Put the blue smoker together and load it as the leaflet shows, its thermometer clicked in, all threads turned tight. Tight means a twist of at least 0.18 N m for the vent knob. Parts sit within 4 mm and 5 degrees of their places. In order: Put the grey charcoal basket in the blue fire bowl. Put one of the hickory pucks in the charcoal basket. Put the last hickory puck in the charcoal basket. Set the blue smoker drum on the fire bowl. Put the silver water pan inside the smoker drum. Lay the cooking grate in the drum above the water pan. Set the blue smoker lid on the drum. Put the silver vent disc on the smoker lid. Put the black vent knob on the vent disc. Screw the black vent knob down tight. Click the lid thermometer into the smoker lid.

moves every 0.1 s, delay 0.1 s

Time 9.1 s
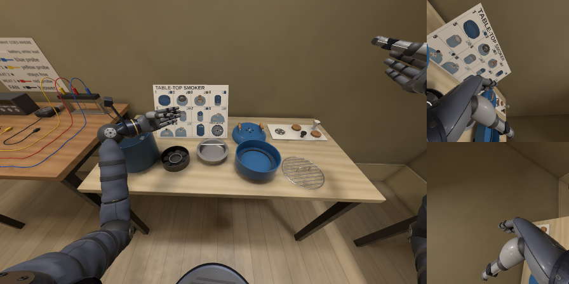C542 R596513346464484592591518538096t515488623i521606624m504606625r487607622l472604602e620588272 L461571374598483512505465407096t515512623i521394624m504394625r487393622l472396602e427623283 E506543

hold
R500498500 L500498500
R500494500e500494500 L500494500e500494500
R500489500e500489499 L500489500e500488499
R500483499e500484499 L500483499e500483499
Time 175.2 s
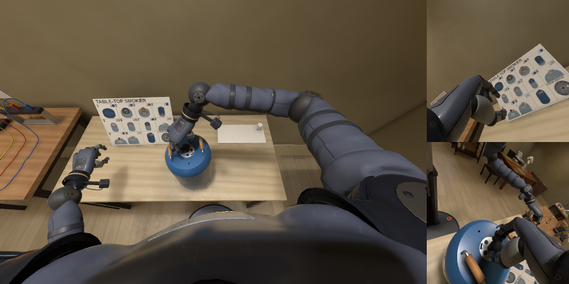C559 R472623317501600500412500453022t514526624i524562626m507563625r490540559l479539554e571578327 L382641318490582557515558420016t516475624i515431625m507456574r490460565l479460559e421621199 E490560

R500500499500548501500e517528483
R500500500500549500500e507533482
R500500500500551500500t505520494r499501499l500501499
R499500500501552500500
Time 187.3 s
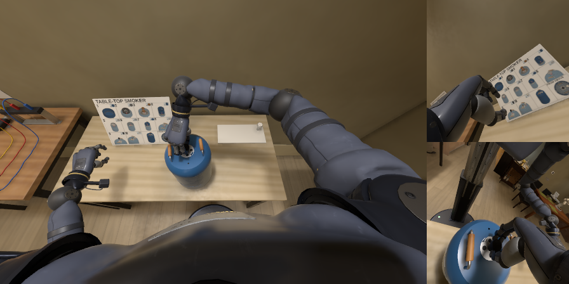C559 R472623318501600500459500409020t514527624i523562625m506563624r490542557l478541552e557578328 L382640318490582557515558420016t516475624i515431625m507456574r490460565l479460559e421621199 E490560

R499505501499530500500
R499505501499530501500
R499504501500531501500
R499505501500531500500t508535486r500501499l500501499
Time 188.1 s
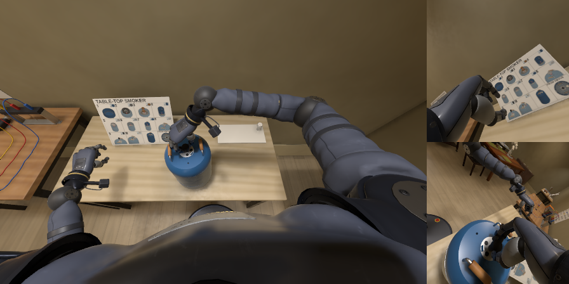C559 R472623318500600500410500457020t510527624i524561625m506564624r490543556l478542551e571581326 L382640318490582557515558420016t516475624i515431625m507456574r490460565l479460559e421621199 E490560

hold
Rt513535485
hold
hold
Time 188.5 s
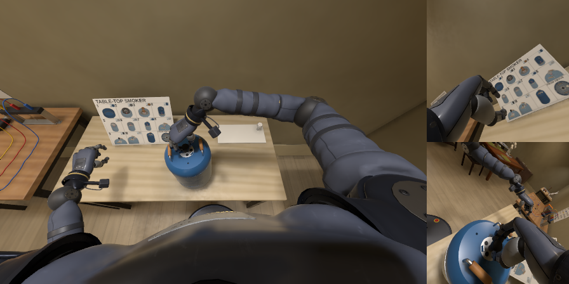C559 R472623317500600500410500457020t511527624i524561625m505564625r490543556l478542551e571581326 L382640318490582557515558420016t516475624i515431625m507456574r490460565l479460559e421621199 E490560

R499505502500508500500
R499505502500521500500
R500506502500530499500
R500505502500534500500
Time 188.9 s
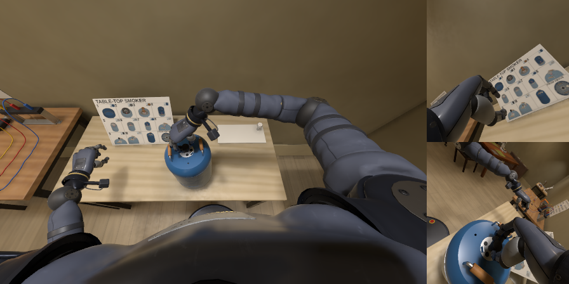C559 R472623318500600500403500475020t511527624i524561625m505563625r490543556l478542551e574582325 L382640318490582557515558420016t516475624i515431625m507456574r490460565l479460559e421621199 E490560

R500505502500527500500t514535485
R500506502499515500500
hold
Rt517535485
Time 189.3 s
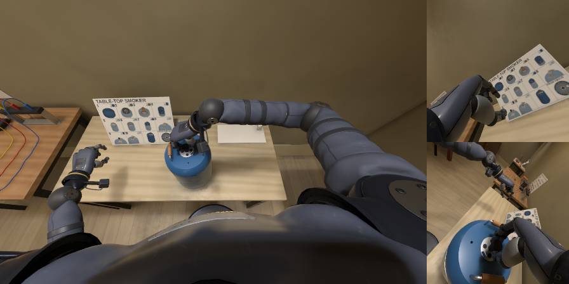C559 R472623318499600499400499504019t509528623i524560625m505564625r490543556l478542551e575584323 L382640318490582557515558420016t516475624i515431625m507456574r490460565l479460559e421621199 E490560

hold
R500506502
Rt519535485i497483494
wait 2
R500506501500508499500t519535484i495483493
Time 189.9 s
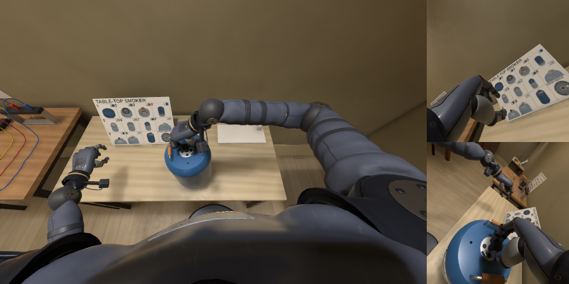C559 R472623318499600500400499504019t511528624i526560625m505563625r490543556l478542551e575584323 L382640318490582557515558420016t516475624i515431625m507456574r490460565l479460559e421621199 E490560

R500507501500521499500
R500507501500531499500i494482492
R500506501500535500500
R500506502500528500500
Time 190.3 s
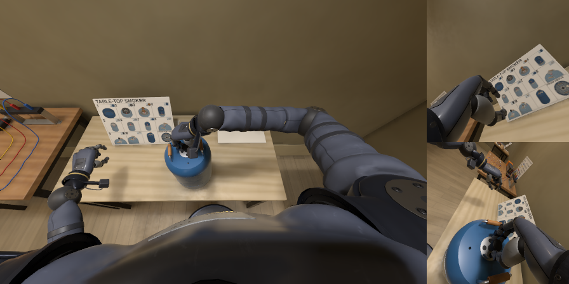C559 R472623318499600500408499539019t509528623i525560625m505564625r490543556l478542551e573589321 L382640318490582557515558420016t516475624i515431625m507456574r490460565l479460559e421621199 E490560

R500507502500516499500
hold
hold
hold
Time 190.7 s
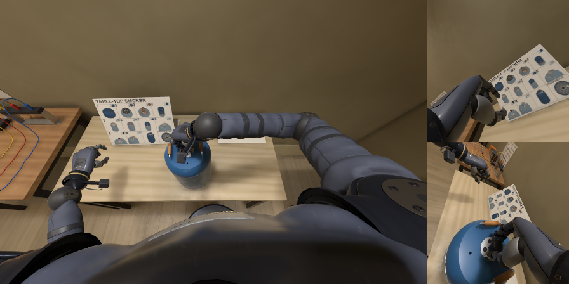C559 R472623318499600501413499550019t508528623i524560625m505564625r490543556l478542551e571591320 L382640318490582557515558420016t516475624i515431625m507456574r490460565l479460559e421621199 E490560

hold
R500503502499498500500
R501504502499494500500
R501504502500493500500
R501503502500493499500
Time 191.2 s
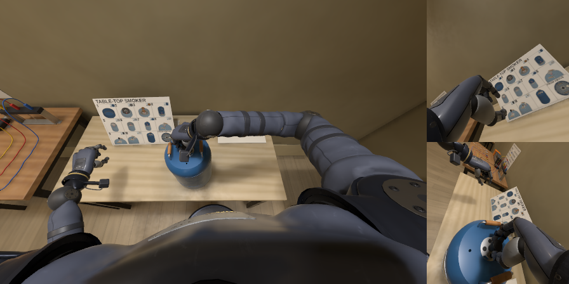C559 R472623318499600500409499542019t510528623i524561625m504563625r490543556l478542551e573590320 L382640318490582557515558420016t516475624i515431625m507456574r490460565l479460559e421621199 E490560

R500503502500496499500
hold
hold
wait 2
R500500501500500500500
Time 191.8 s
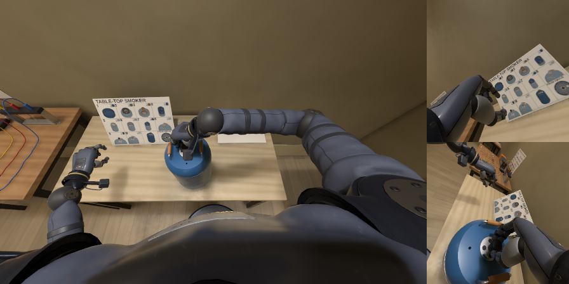C559 R472623318499600500407499538019t512528624i524561625m504563625r490543556l478542551e573589321 L382640318490582557515558420016t516475624i515431625m507456574r490460565l479460559e421621199 E490560

hold
Rt517535484i496479491
hold
hold
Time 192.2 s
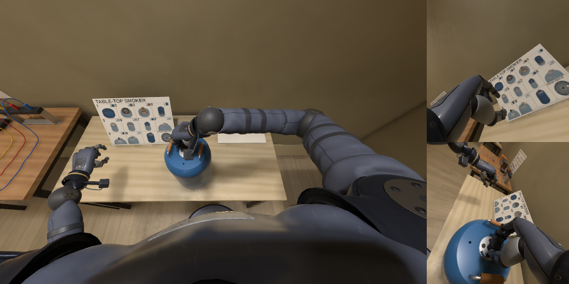C559 R472623318499600500407499537019t519527624i524562625m504560624r490543556l478542551e574589321 L382640318490582557515557420016t516475624i515431625m507456574r490460565l479460559e421621199 E490560

R500500500500500500500t511535484i496478491m501487493
hold
Rt508535485
hold
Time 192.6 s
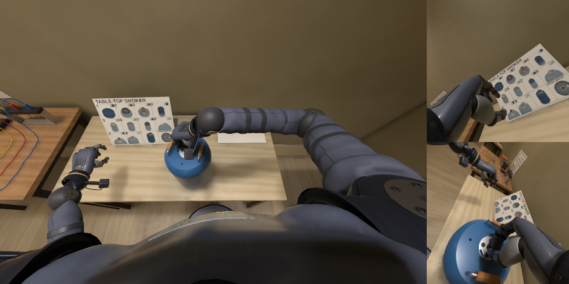C559 R472623318499600500407500536019t522527624i524563626m505560624r490543556l478542551e574588321 L382640318490582557515557420016t516475624i515431625m507456574r490460565l479460559e421621199 E490560

Rt505529489i496482493m500491495
R499500499t502511497i498493498m500496498
Rt500499500i500501500m500501500
Rt501498500i501502500m500502500
Rt501497500i501503500m500503500
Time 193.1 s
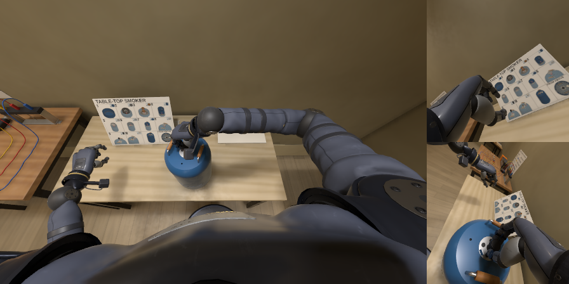C559 R472623318499600500407499537023t522525624i524565626m505561624r490543556l478542551e574589321 L382640318490582557515557420016t516475624i515431625m507456574r490460565l479460559e421621199 E490560

Rt501497500i500504500m500504500
Rt497492500i500509500m501511501r500498503l500499501
Rt495495500r500498506l501497503
Rt494498500r500499504l501498506
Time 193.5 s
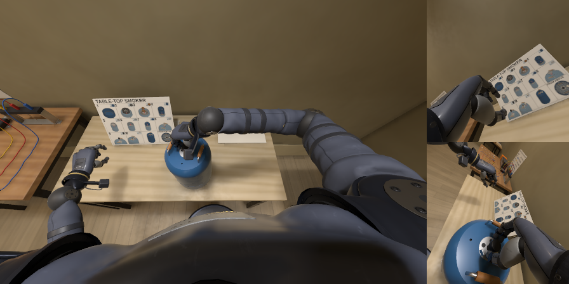C559 R472623318499600500407499537038t520518624i524572626m505571625r490541558l478541552e574589321 L382640318490582557515558420016t516475624i515431625m507456574r490460565l479460559e421621199 E490560

Rm501503500r500501505l501499504
R500499500r500500505l500500502
R500493500500502500500t499501500r500499505l500500502
R500486500
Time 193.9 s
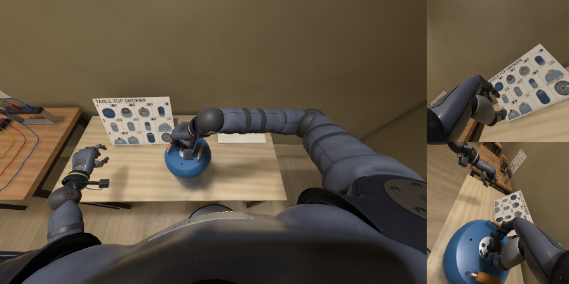C559 R472622318499600500407499538040t516519624i524574626m506574625r490541565l478540556e573588321 L382640318490582557515557420016t516475624i515431625m507456574r490460565l479460559e421621199 E490560

R500482500
R500482500l500500502
R500488500
hold
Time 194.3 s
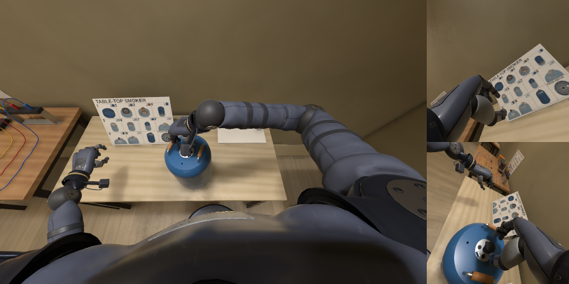C559 R472615318499600500408499539039t516520624i524574626m506574625r490540566l478540559e572586323 L382640318490582557515558420016t516475624i515431625m507456574r490460565l479460559e421621199 E490560

hold
Rl501499501
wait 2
Rt499499500i499501500
Rt499493501i498508501m499491495
Rt499482501i495520501m499475479
Rt500474500i495527499m499473464
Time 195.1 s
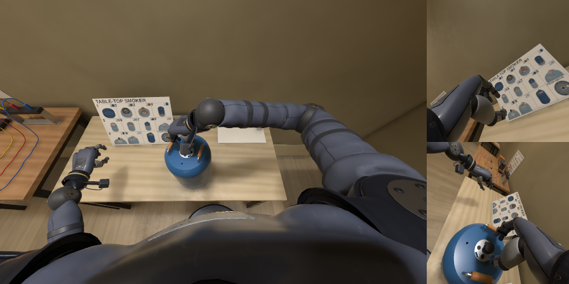C559 R472615318499600500408499539045t515512625i522583627m506562618r490540566l479539560e572585323 L382640318490582557515557420016t516475624i515431625m507456574r490460565l479460559e421621199 E490560

Rt501475498i494522497m500481460
Ri498512497
Ri497504498m501499487
Rt500498499m501499494
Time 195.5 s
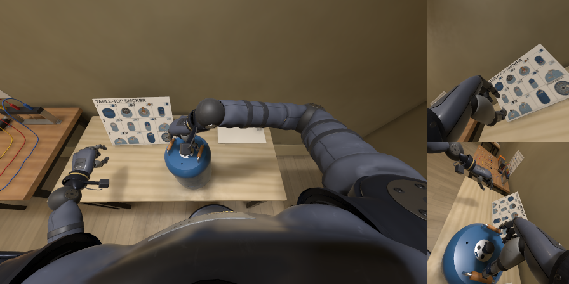C559 R472615318499600500408499539071t515488623i517604624m506544578r490540566l479539560e572585323 L382640318490582557515557420016t516475624i515431625m507456574r490460565l479460559e421621199 E490560

Rm500500496
hold
hold
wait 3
R505489503500504500500t499508502i499498501
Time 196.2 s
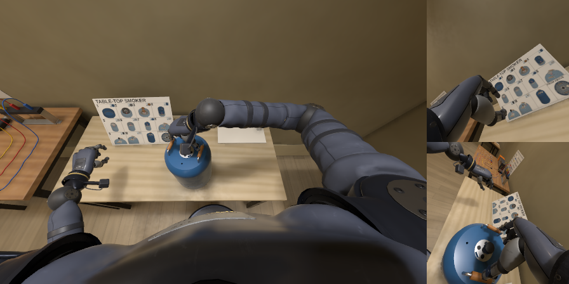C559 R472615318499600500408499539070t516488623i516601625m506544574r490540566l479539560e572585323 L382640318490582557515557420016t516475624i515431625m507456574r490460565l479460559e421621199 E490560

R512479508500508500500t499518501i499489500
R528484520500512500500t500517501
R543497530500516500500t500512500i500490499
R551512536499518500500t500506500i500490500
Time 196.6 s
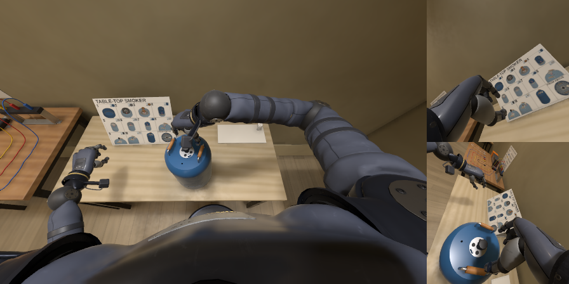C559 R480610324499600500414499551047t515505624i515590625m506544574r490540566l479539560e582582321 L382640318490582557515558420016t516475624i515431625m507456574r490460565l479460559e421621199 E490560

R552523536500518500500t500507500i500495500
R550530536500518499500t500506500i500495500e543500475
R547532535500518499500i500497500e536499476
R546534534500518500500t501514499i502485499m500500498r500500498l500501498e531501475
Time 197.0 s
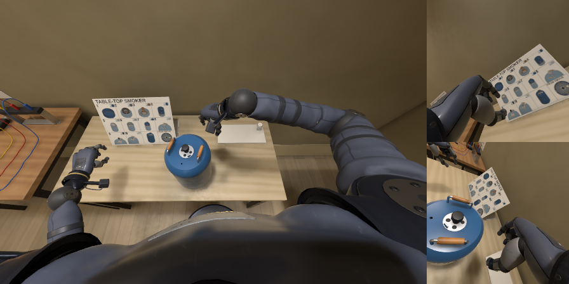C559 R501619340500600500431500572036t515512624i515583625m506544574r490540566l479539560e600583311 L382640318490582557515558420016t516475624i515431625m507456574r490460565l479460559e421621199 E490560

R547535533500518500500t500504500i500494500m501500500r500501500l500500499e526502476
R547536533500518500500t501517497i502483497m500500498r500501498l500500498e521502479
R547537534501518499500t499494500i499507500m500500501r500500501l500500501e515503483
R546537534501518499500t500492501e511504486
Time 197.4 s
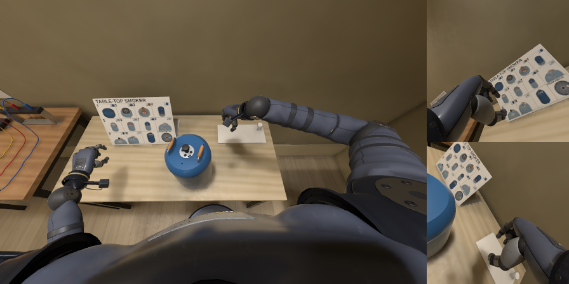C559 R522635354499600499452500588017t516524623i516569624m506544573r490541565l479539558e610583302 L382640318490582557515557420016t516475624i515431625m507456574r490460565l479460559e421621199 E490560

R545537533500518500500e507505488
R545537532500518500500e503507491
R545538532501518500500e499508494
R545538533501518500500
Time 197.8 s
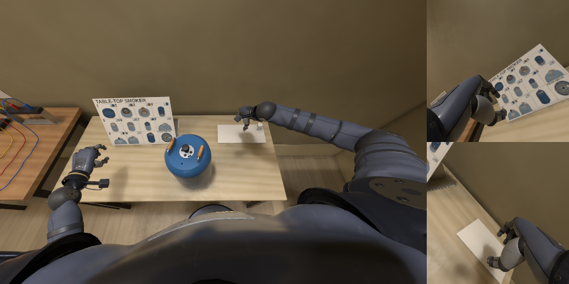C559 R541651369499600499477501597034t515513625i515580625m506544574r490540566l478539559e611586298 L382640318490582557515558420016t516475624i515431625m507456574r490460565l479460559e421621199 E490560

R545537533500518499500
R545537533500518499500
R544536533501517500500
R541533531501516500500
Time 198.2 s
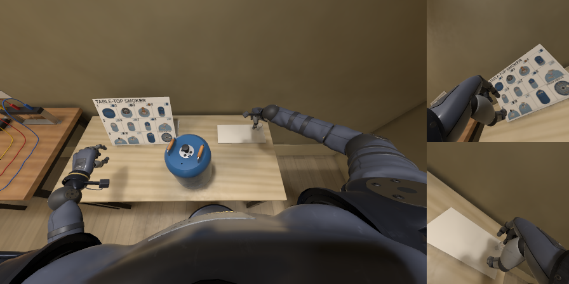C559 R561667383500600499504501600034t515513625i515580625m506544574r490540566l478539560e606592299 L382640318490582557515557420016t516475624i515431625m507456574r490460565l479460559e421621199 E490560

R537528527501515499500
R528520521500511499500
R519513515500508500500
R508506508501504500500
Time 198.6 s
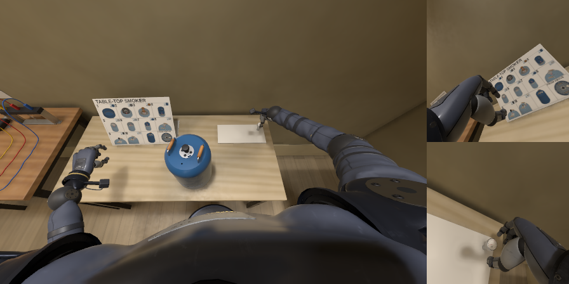C559 R575678394500600499523501597034t515513625i515580625m506544574r490540566l478539560e598596303 L382640318490582557515557420016t516475624i515431625m507456574r490460565l479460559e421621199 E490560

R502502502
hold
hold
hold
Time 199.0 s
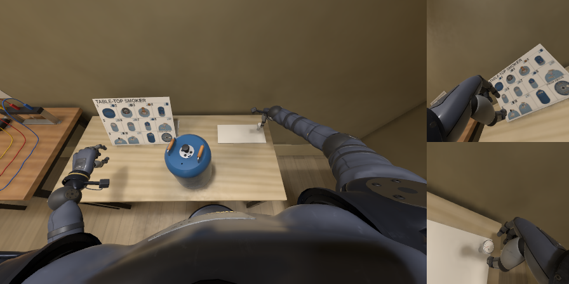C559 R577679395500600500525500597034t515513625i515580625m506544574r490540566l478539560e598596303 L382640318490582557515558420016t516475624i515431625m507456574r490460565l479460559e421621199 E490560

R498509501
R498519502
R498521501
R500516500
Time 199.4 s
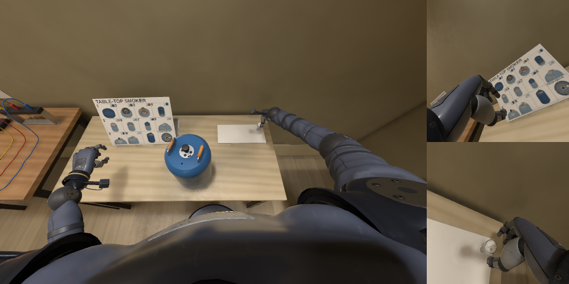C559 R576684395500600500525500597034t515513625i515580625m506544574r490540566l478539560e593599304 L382640318490582557515557420016t516475624i515431625m507456574r490460565l479460559e421621199 E490560

R500509500
hold
R500499500
Rt500506500i500496501
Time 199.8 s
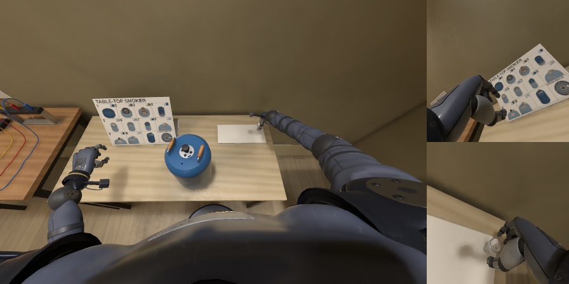C559 R576688395500600500525500597034t515513625i515580625m506544574r490540566l478539560e591600305 L382640318490582557515558420016t516475624i515431625m507456574r490460565l479460559e421621199 E490560

Rt500507500i500495501
Ri500495500
Rt500505500i500493500
Rt500504500i500494500
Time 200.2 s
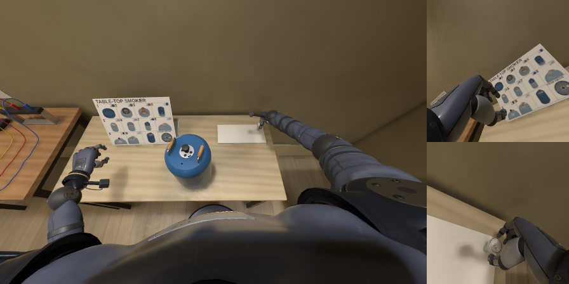C559 R576688395500600500525500597025t515519625i515575626m506544574r490540566l478539560e591600304 L382640318490582557515557420016t516475624i515431625m507456574r490460565l479460559e421621199 E490560

Rt500504500i500494500
Rt500505500i500493500
Rt500505500i500498500
Rt500508498i501491498m500500499r500500499l501500499
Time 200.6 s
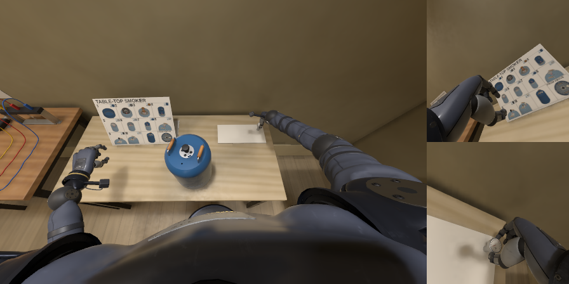C559 R576688395500600500525500597019t515523625i515570626m506544574r490540566l478539560e592600304 L382640318490582557515557420016t516475624i515431625m507456574r490460565l479460559e421621199 E490560

Rt501515496i502484495m500500497r500500497l501500497
R500499500t501522493i503477492e502497502
R500494500m500500497r500500497
R500486500t501523493i503478493m500500497r500500497l501500498
